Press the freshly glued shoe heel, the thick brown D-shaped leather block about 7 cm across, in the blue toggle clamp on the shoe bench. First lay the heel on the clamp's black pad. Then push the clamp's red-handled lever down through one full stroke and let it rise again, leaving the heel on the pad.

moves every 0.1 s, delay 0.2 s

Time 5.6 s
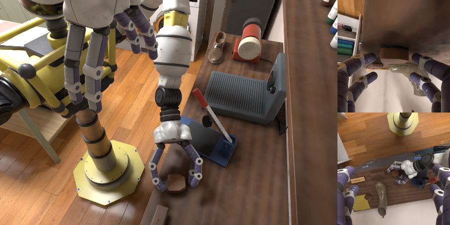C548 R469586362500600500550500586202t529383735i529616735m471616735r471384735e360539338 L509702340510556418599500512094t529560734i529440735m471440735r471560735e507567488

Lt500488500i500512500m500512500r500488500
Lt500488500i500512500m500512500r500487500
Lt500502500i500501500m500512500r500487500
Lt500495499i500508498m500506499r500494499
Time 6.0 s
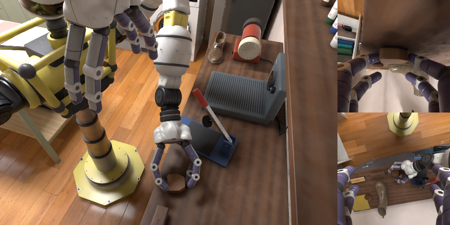C548 R469586362500600500550500586202t529383735i529616735m471616735r471384735e360539338 L509702340510556418599500512067t529546735i529453735m471455735r471545735e507567488

Lt500484495i500525493m500518494r500483494
Lt500471491i500539487m500530487r500470487
Lt500469490i500544485m500532487r500468487
Lt500467490i500547484m500522491r500478491
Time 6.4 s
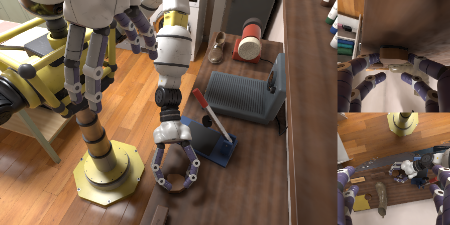C548 R469586362500600500550500586202t529383735i529616735m471616735r471384735e360539338 L509702340510556418599500512065t529545734i529455735m471472731r471528731e507567488

Lt500467490m500510498r500490498
hold
Lm500509497r500491497
hold
L500498500500499500500
L500490501500496500500e479485495
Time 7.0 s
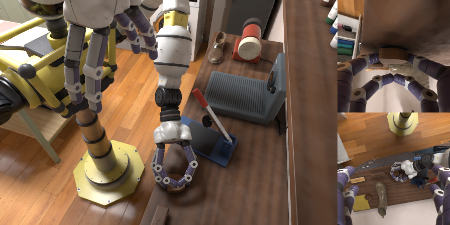C548 R469586362500600500550500586202t529383735i529616735m471616735r471384735e360539338 L509702340510556418599500512063t529543734i529454735m471490726r471510726e507567488

L500482504500492500500
L501476513501488500500
L504477524501485500500
L508482537500483499500e452467504
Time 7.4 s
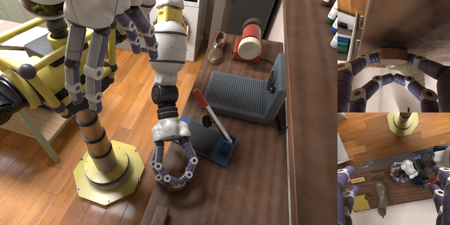C548 R469586362500600500550500586202t529383735i529616735m471616735r471384735e360539338 L509697342516556418598501520063t529543734i529454735m471490726r471510726e499561486

L510491545500482499500e471477511
L511498549501482499500e488486516
L511501550501482500500e502493519
L511503551501483500500e513498521
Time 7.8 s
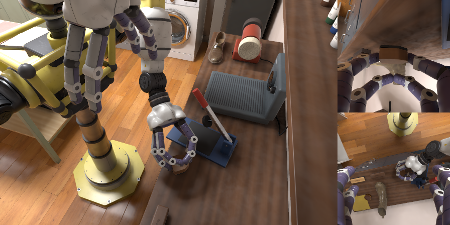C548 R469586362500600500550500586202t529383735i529616735m471616735r471384735e360539338 L514690359536555425590501544063t529543734i529454735m471490726r471510726e483548490

L511504551501483500500e522503522
L511504550501482500500e530509522
L511503549501482500500e535515521
L511502548501482499500e539520521
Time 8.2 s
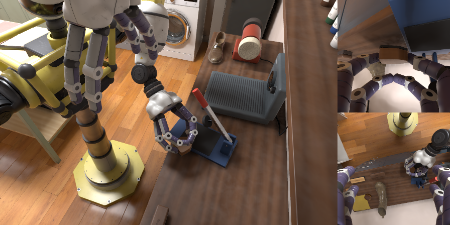C548 R469586362500600500550500586202t529383735i529616735m471616735r471384735e360539338 L520691382553556436576501565063t530543734i529454735m471490726r471510726e489547500

L510501543501484499500e538524518
L508501534501487500500e522515510
L506500523500490500500e505505500
L502500512500494499500e498500494
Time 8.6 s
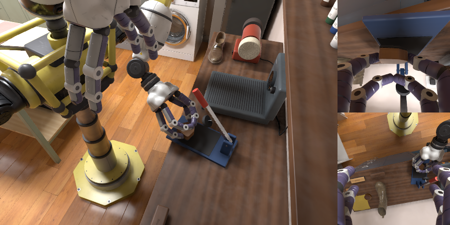C548 R469586362500600500550500586202t529383735i529616735m471616735r471384735e360539338 L524691402567556451559500581063t530543734i529454735m471490726r471510726e505555511

Le498500494
hold
hold
L507502496
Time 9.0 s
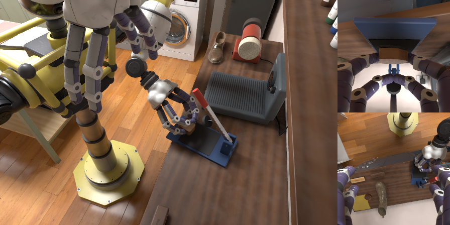C548 R469586362500600500550500586202t529383735i529616735m471616735r471384735e360539338 L525691407570556455554500584063t530543734i529454735m471490726r471510726e507556511

L514504492
L520507488e514513500
L522507487e529526506
L522507488e536533510
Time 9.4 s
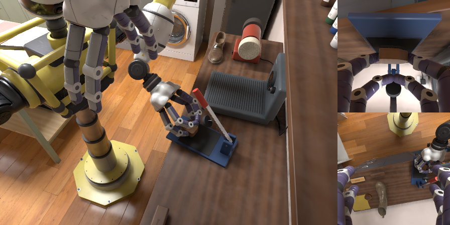C548 R469586362500600500550500586202t529383735i529616735m471616735r471384735e360539338 L530693404570556456553500585063t530543734i529454735m471490726r471510726e508557510

L519506490e531530509
L514505493e520521505
L509504495e510512501
L505505497
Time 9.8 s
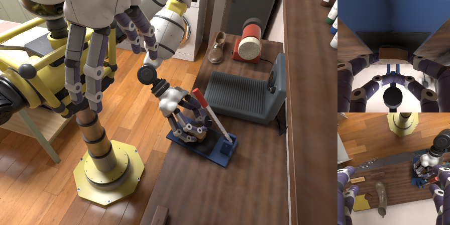C548 R469586362500600500550500586202t529383735i529616735m471616735r471384735e360539338 L538696399570556457553499585063t530543734i529454735m471490726r471510726e521569513

L504506497
L503504498
hold
hold
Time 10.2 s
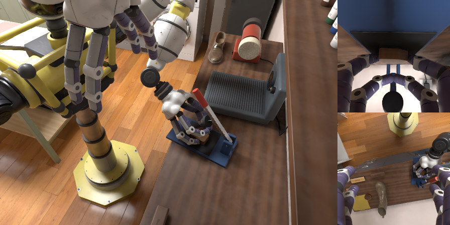C548 R469586362500600500550500586202t529383735i529616735m471616735r471384735e360539338 L541698398570556456553500585063t529543734i529454735m471490726r471510726e524573512

hold
L500500500
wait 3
Lt500481495i500530492m500506497r500494497
Lt500497499i500505499m500501499r500499499
Lt500502500i500498500m500498500r500502500
Lt500503500i500496500m500496500r500504500
Lt500507500i500493500m500487503r500513503
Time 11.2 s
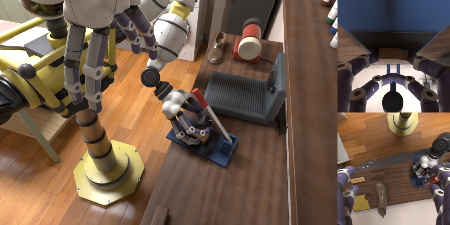C548 R469586362500600500550500586202t529383735i529616735m471616735r471384735e360539338 L541698398570556456553500585065t529544734i529454735m471489726r471511726e524573513

Lt500518500i500483500m500465507r500535507
Lt500513500i500488500m500465507r500536507
Lt500504500i500497500m500473505r500527505
Lt500496500i500505500m500487502r500513502
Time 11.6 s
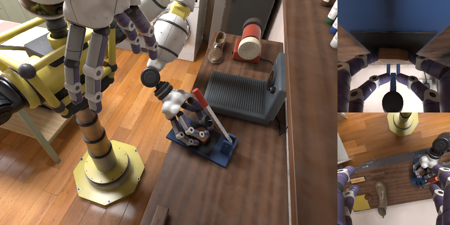C548 R469586362500600500550500586202t529383735i529616735m471616735r471384735e360539338 L541698398570556456553500585083t529553734i529445735m471474729r471526730e524573513

Lm500493501r500506501
hold
Lr500502500
hold
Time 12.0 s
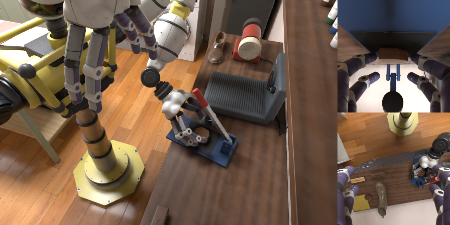C548 R469586362500600500550500586202t529383735i529616735m471616735r471384735e360539338 L541698398570556456553500585089t529557734i529443735m471447734r471553734e524573513

hold
L493494504502500503500r500501500
L486486508504500506500
L477476513505500509500
L473470516506500510500t500494500i500507499m500506500r500494500
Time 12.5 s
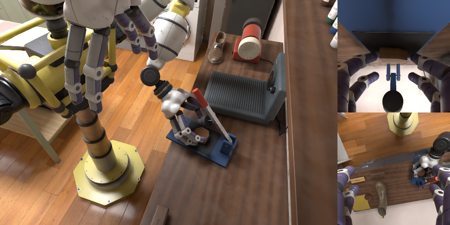C548 R469586362500600500550500586202t529383735i529616735m471616735r471384735e360539338 L539696399569559457553500585088t529556734i529443735m471445734r471555735e524572514

L472464517505500508500t500488500i500513499m500512500r500488500e478471532
L471459517504500506500t500488500i500512500m500512500r500488500e476471532
L472456516t500488500i500512500m500512500r500488500e476475531
L476455515501499502500t500488500i500512500m500512500r500488500e477479529
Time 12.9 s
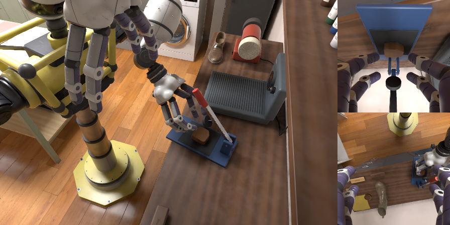C548 R469586362500600500550500586202t529383735i529616735m471616735r471384735e360539338 L527683406561569461554500584070t529548735i529452734m471453735r471548735e517561526

L478454514t500488500i500512500m500512500r500488500e477481529
L478453513t500488500i500512500m500512500r500488500e478482529
L481451511t500488500i500512500m500512500r500488500e491494527
L487450508t500488500i500512500m500512500r500488500e502503523
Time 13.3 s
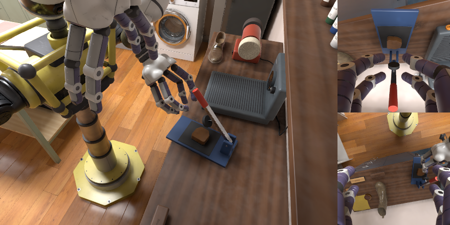C548 R469586362500600500550500586202t529383735i529616735m471616735r471384735e360539338 L516663412560570462553501585041t529532735i529466735m471467735r471533735e507551540

L500449501t500489500i500512500m500512500r500488500e501503519
L511451494t500494498i500510497m500510497r500490497e497499512
L521456486t500497500i500504500m500504500r500496500e499499504
L530461481t500493497i500510496m500510496r500490496e502501497
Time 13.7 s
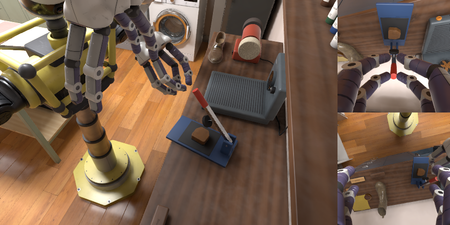C548 R469586362500600500550500586202t529383735i529616735m471616735r471384735e360539338 L513641415559571462553501584011t529517735i529481735m471482735r471519735e505550552

L539474477t500485494i500521491m500521491r500479491e507505491
L542486475t500498499i500503499m500503499r500497499e510507487
L538505477t500505503i500494503m500494503r500505503e513509484
L530521481r500506503e513510485
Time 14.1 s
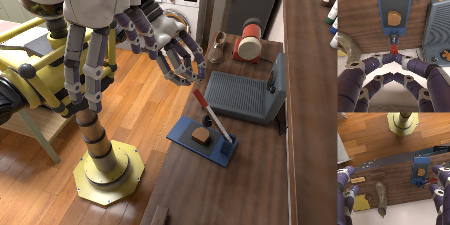C548 R469586362500600500550500586202t529383735i529616735m471616735r471384735e360539338 L526627406559572463553500585000t529511732i529490731m471490731r471510732e506551551

L521525487i500496502m500496502r500503502e511508489
L513520493t500501500e508506494
L505511498
hold
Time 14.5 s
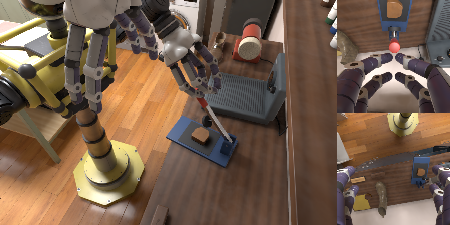C548 R469586362500600500550500586202t529383735i529616735m471616735r471384735e360539338 L538635399559572463553500585006t529516735i529484734m471484734r471516735e512555544

L500500500
hold
L499502500
L495506503
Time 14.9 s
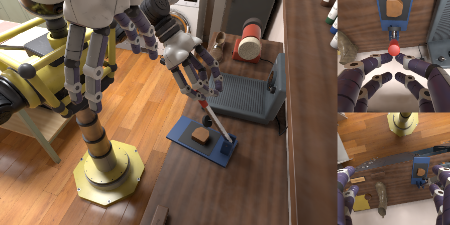C548 R469586362500600500550500586202t529383735i529616735m471616735r471384735e360539338 L539636399560571463553500585006t529516734i529484734m471484735r471516735e513556544

L490511507
L485515510
L481520511
L478528513e497498500
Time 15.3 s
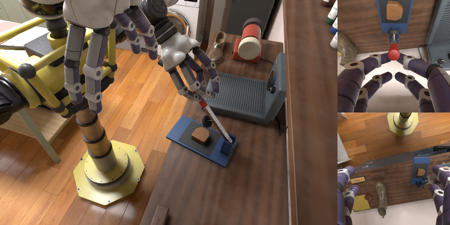C548 R469586362500600500550500586202t529383735i529616735m471616735r471384735e360539338 L536640400560571462553500585007t529516734i529484734m471484735r471516735e513556544

L476535515e497498497
L476539515t500499500i500501500e500500493
L478543514e503503489
L483541510e505505486
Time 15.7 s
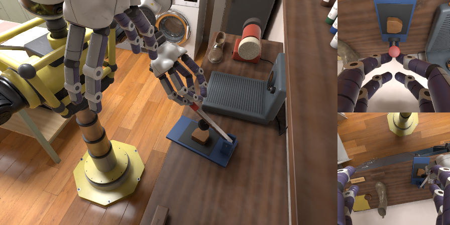C548 R469586362500600500550500586202t529383735i529616735m471616735r471384735e360539338 L526652406561570462553500585008t529517735i529484735m471484735r471515735e512556544

L487536507e506505486
L492526505
L495519504
L496515503t500498500
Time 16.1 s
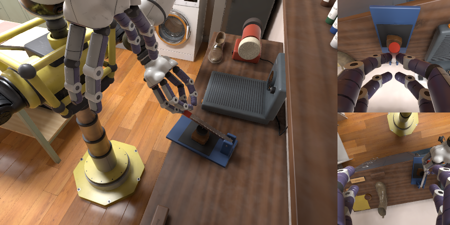C548 R469586362500600500550500586202t529383735i529616735m471616735r471384735e360539338 L519669411561570462553500585008t529517735i529483735m471484735r471515735e513557539

L497514502t501498499i500502499
L497513501
L497512501t501498499i500503499
L498511501
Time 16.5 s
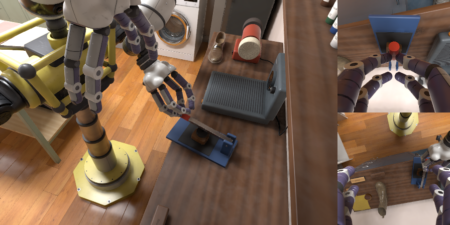C548 R469586362500600500550500586202t529383735i529616735m471616735r471384735e360539338 L518675412560570462553500585008t529516735i529483735m471484735r471515735e515559535

Lt501497499
Lt502496499
Li500504499
L499508501
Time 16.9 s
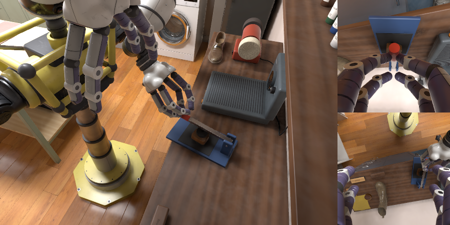C548 R469586362500600500550500586202t529383735i529616735m471616735r471384735e360539338 L518675412560570462553500585009t528517735i529483735m471484735r471515735e516559534

L501499500t503495499e497497502
L503488499i500505499
L507472496
L511461493i500505499
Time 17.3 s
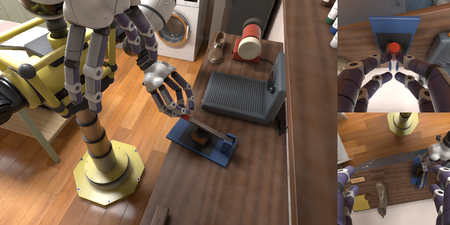C548 R469586362500600500550500586202t529383735i529616735m471616735r471384735e360539338 L518674412560571463553500585008t530516735i529483735m471484735r471515735e515559535

L515458490e492493516
L518459488e493494513
L520460487t499498499i500502499e496496509
L523462486e498498506
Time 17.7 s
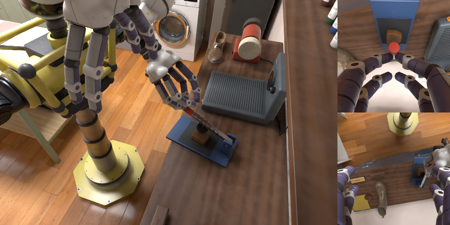C548 R469586362500600500550500586202t529383735i529616735m471616735r471384735e360539338 L523658408559571463553500585003t531515735i529486734m471484735r471515735e513556542

L523468486i500500499e499500503
L522471487t499499499i500499500e499500501
L518473489e499499500
L514472491t499506500i500493501m500495500r500506500e497497501
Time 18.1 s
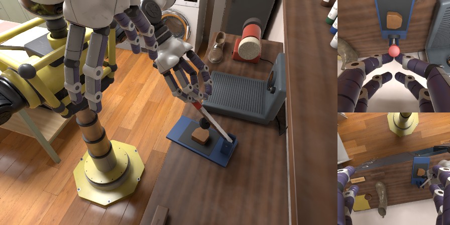C548 R469586362500600500550500586202t529383735i529616735m471616735r471384735e360539338 L532643403559572463553500585001t530514734i529487734m471484735r471515735e512556545

L502469498t500521500i500479500m500483500r500517500e493494505
L490464506t500533500i500467500m500472500r500528500e488490511
L481460512t500527500i500472500m500474500r500526500e484488515
L477461514t500514501i500484501m500483500e483488515
